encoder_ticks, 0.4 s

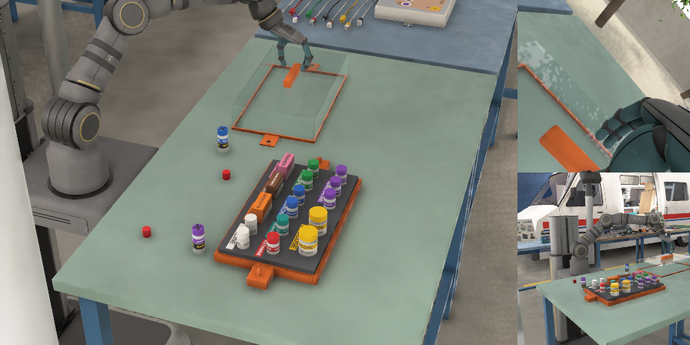R joints -79 42 -38 62 -5 59 54, 425 441 111, 0 0 -100, 100 4 0, 37, tips 13 15 105, 17 64 105, 4 64 105. Torso joints 465. Camera 1003 -1361 1120, -29 77 -58, 94 34 -1
1145,2523,1620,2753,1989,2715,2666,37,13,15,105,17,64,105,4,64,105,465

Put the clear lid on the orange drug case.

1134,2536,1621,2799,1984,2665,2689,20,13,22,105,17,55,105,4,55,105,465
